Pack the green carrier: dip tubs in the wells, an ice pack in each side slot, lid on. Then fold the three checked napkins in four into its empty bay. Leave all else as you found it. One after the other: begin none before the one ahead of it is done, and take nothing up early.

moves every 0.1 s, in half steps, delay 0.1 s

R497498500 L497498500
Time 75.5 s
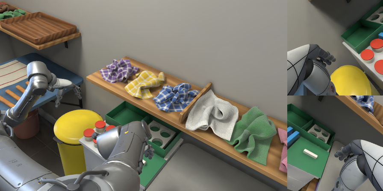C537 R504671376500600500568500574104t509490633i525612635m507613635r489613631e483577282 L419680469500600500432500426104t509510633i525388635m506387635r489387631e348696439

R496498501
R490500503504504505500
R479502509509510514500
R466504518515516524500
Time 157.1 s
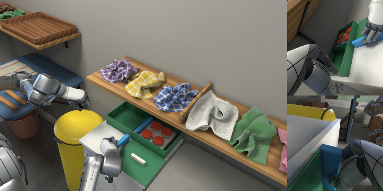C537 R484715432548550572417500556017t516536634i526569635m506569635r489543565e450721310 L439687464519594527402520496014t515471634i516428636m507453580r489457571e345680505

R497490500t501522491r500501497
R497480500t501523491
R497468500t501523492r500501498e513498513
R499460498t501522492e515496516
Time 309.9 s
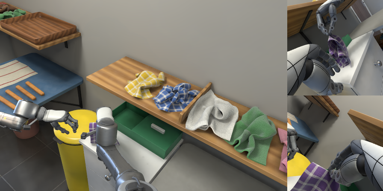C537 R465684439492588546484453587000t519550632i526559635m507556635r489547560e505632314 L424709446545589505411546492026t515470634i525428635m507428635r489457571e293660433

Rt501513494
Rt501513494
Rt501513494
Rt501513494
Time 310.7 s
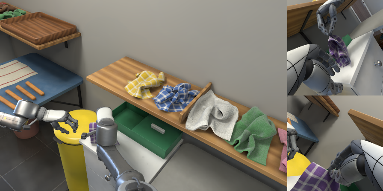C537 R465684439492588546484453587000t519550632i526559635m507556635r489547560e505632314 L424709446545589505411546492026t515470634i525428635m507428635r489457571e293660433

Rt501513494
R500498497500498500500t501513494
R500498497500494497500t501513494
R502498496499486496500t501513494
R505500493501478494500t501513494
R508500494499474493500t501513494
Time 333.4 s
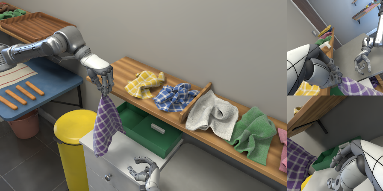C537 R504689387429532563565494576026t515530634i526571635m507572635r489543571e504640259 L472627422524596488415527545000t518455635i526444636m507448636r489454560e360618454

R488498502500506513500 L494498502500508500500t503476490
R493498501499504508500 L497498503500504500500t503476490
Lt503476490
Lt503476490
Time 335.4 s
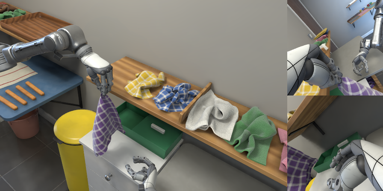C537 R503689387429526566568500573026t515530634i526571635m507572635r489543571e503642258 L472627423523597487417526549000t518455635i525444636m507448636r489454560e360617454

Lt503476490
Lt503476490
Lt503476490
Lt503476490
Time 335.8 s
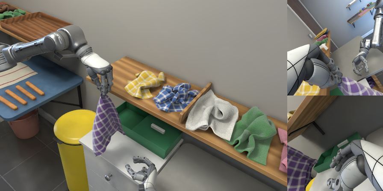C537 R503689387429526566568500573026t515530634i526571635m507572635r489543571e503642258 L472627423523597487417526549000t518455635i525444636m507448636r489454560e360617454

Lt503476490
Lt503476490
Lt503476490
R496496501500498500500 L494498499500502500500t503476490
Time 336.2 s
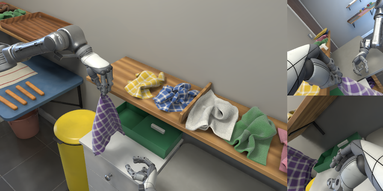C537 R503689387429526566568500573026t515530634i526571635m507572635r489543571e503642258 L472627423523597487417526549000t518455635i526444636m507448636r489454560e360617454

R496494501498496501500 L493498498502504499500t503476490
R494492505496492501500 L492498494503506497500t503476490
R489488509494488499500 L490498490505510496500t503476490
R489486512493486501500 L486498486505516493500t503476490
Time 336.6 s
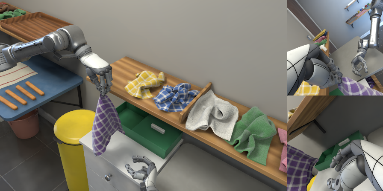C537 R502688388425527561564502577026t515530634i526571635m507572635r489543571e506637261 L471627421523596488420526553000t518455635i526444636m507448636r489454560e360618454

R490486510491486502500 L483500483506520492500t503476490
R492486509491484502500 L482500481506520492500t503476490
R489486509493484501500 L482498481505520491500t503476490
R490486510493484501500 L482498481505522491500t503476490
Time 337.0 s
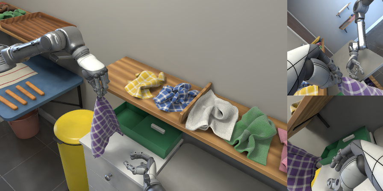C537 R500686390419529551555508583026t515530634i526571635m507572635r489543571e510627269 L468627418528595488430528565000t518455635i525444636m507448636r489454560e359619454

R490486510490484500500 L482498481508522491500t503476490
R490486510490484500500 L484498480508522491500t503476490
R489486509493486501500 L484498480506522492500t503476490
R490486510493486501500 L482498481506522492500t503476490
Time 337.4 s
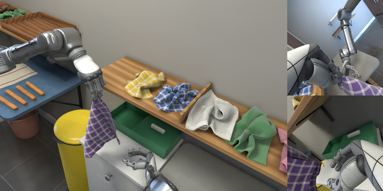C537 R498683392414531540546513588026t515530634i526571635m507572635r489543571e513620277 L465627414532594489443529577000t518455635i525444636m507448636r489454560e358621454

R490486510491484502500 L481500480506522492500t503476490
R489486512491484502500 L482500481507522489500t503476490
R488486510491484502500 L482498481507522489500t503476490
R489486509493484501500 L482498481506522492500t503476490
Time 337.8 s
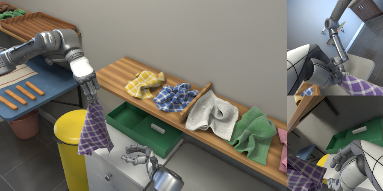C537 R496681394409531528535520592026t515530634i526571635m507572635r489543571e514614286 L462627410537592488458528587000t518455635i525444636m507448636r489454560e358623454

R490486510493484501500 L482498481506522492500t503476490
R490488510492486499500 L483498483506520492500t503476490
R489488512490486500500 L485498484506518492500t503476490
R488488510493486501500 L489498486505516493500t503476490
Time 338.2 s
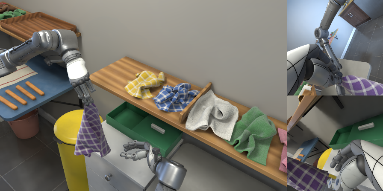C537 R495679395407532516525526593026t515530634i526571635m507572635r489543571e514610294 L460627406541590487473525593000t518455635i525444636m507448636r489454560e358624453

R491488508493486501500 L491500489505512496500t503476490
R492490506496490501500 L491500492503508497500t503476490
R494492505497494500500 Lt503476490
L495498497500502500500t503476490
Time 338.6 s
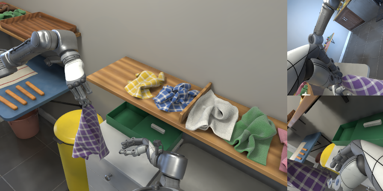C537 R493677397406532508517529594026t515530634i526571635m507572635r489543571e513608299 L458627405542590486480524595000t518455635i525444636m507448636r489454560e359624453

R497496500500498500500 L496498498500502500500t503476490
Lt503476490
Lt503476490
Lt503476490
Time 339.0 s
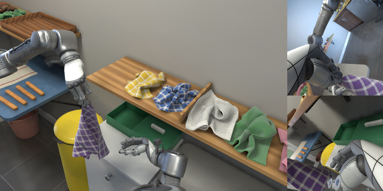C537 R494677397405531507517529594026t515530634i526571635m507572635r489543571e513608300 L458627404542590486481524595000t518455635i525444636m507448636r489454560e359624453

Lt503476490
Lt503476490
Lt503476490
Lt503476490
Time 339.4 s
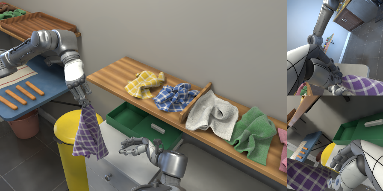C537 R493677397405532507517529594026t515530634i526571635m507572635r489543571e513608300 L458627404542590486481524595000t518455635i525444636m507448636r489454560e359624453

Lt503476490
Lt503476490
Lt503476490
Lt503476490
Lt503476490
Lt503476490
Lt503476490
Lt503476490
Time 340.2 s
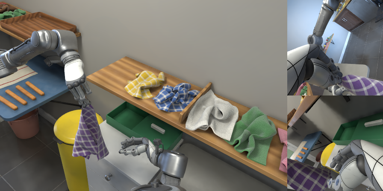C537 R494677397405532507517529594026t515530634i526571635m507572635r489543571e513608300 L458627404542590486481524595000t518455635i525444636m507448636r489454560e359624453

Lt503476490
Lt503476490
Lt503476490
Lt503476490
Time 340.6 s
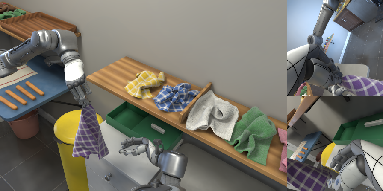C537 R494677397405532507517529594026t515530634i526571635m507572635r489543571e513608300 L458627404542590486481524595000t518455635i525444636m507448636r489454560e359624453

Lt503476490
Lt503476490
L499498498498500504500t503476490
L499496498496500511500t503476490
L499496498494500518500t503476490
L499496498493500523500t503476490
L500498497493500526500t503476490
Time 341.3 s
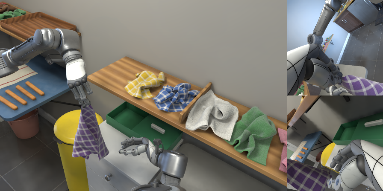C537 R493677397405532507517529594026t515530634i526571635m507572635r489543571e513608300 L458627404533593483478525594000t518455635i525444636m507448636r489454560e363621453

L500498497492500528500t503476490e532470495
L500496497491500530500t503476490
L499496498491500530500t503476490
L500498497490500529500t503476490
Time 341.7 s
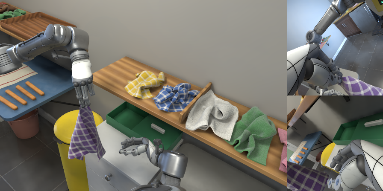C537 R494677397405532507517529594026t515530634i526571635m507572635r489543571e513608300 L458627404510597476472525593000t518455635i525444636m507448636r489454560e369616451

L500498497490500529500t503476490
L499498498491500530500t503476490
L499500498493500529500t503476490
L499500498493500526500t503476490
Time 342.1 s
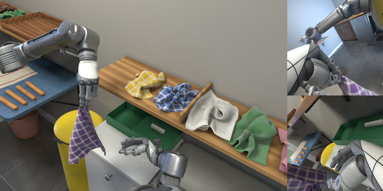C537 R494677397405532507517529594026t515530634i526571635m507572635r489543571e513608300 L458627403492595471467525591000t518455635i525444636m507448636r489454560e376613449

L499498498493500523500t503476490
L499498498494500521500t503476490
L499500498495498517500t503476490
L499500498496500514500t503476490
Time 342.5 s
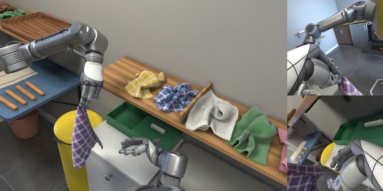C537 R494677397405532507517529594026t515530634i526571635m507572635r489543571e513608300 L458627403476591466463524590000t518455635i525444636m507448636r489454560e380611446

L497498500498500510500t503476490
L497498500497500505500t503476490
Lt503476490
Lt503476490
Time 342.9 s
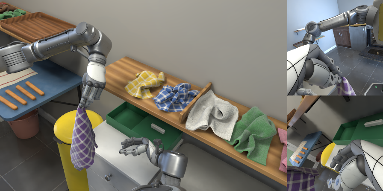C537 R494677397405531507517529594026t515530634i526571635m507572635r489543571e513608299 L458627402470588464461524589000t518455635i526444636m507448636r489454560e382611445

Lt503476490
Lt503476490
Lt503476490
Lt503476490
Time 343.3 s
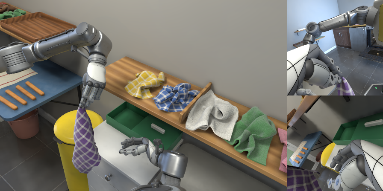C537 R494677397405531507517529594026t515530634i526571635m507572635r489543571e513608299 L458627402470588464461524589000t518455635i526444636m507448636r489454560e382611445

Lt503476490
Lt503476490
Lt503476490
Lt503476490
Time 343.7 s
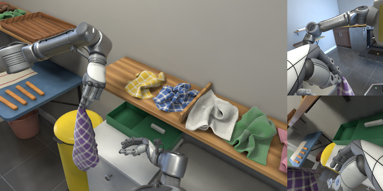C537 R494677397405531507517529594026t515530634i526571635m507572635r489543571e513608300 L458627402470588464461524589000t518455635i526444636m507448636r489454560e382611445

Lt503476490
Lt503476490
Lt503476490
Lt503476490
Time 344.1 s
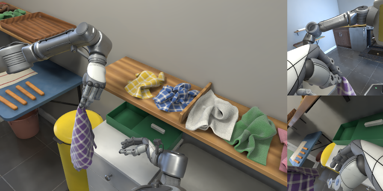C537 R494677397405531507517529594026t515530634i526571635m507572635r489543571e513608300 L458627402470588464461524589000t518455635i526444636m507448636r489454560e382611445

Lt503476490
Lt503476490
Lt503476490
Lt503476490
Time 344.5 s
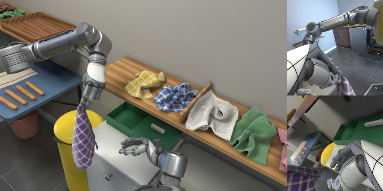C537 R494677397405531507517529594026t515530634i526571635m507572635r489543571e513608300 L458627402471588464461524589000t518455635i526444636m507448636r489454560e382611445

Lt503476490
Lt503476490
Lt503476490
Lt503476490
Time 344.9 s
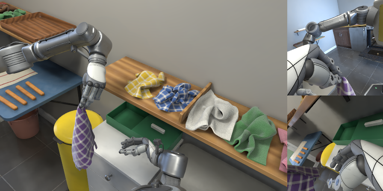C537 R494677397405531507517529594026t515530634i526571635m507572635r489543571e513608300 L458627402471588464461524589000t518455635i526444636m507448636r489454560e382611445

Lt503476490
Lt503476490
Lt503476490
Lt503476490
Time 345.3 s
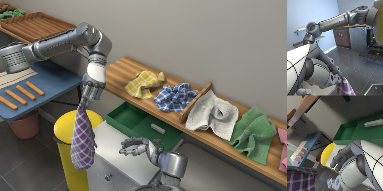C537 R494677397405531507517529594026t515530634i526571635m507572635r489543571e513608300 L458627402471588464461524589000t518455635i526444636m507448636r489454560e382611445

Lt503476490
Lt503476490
Lt503476490
Lt503476490
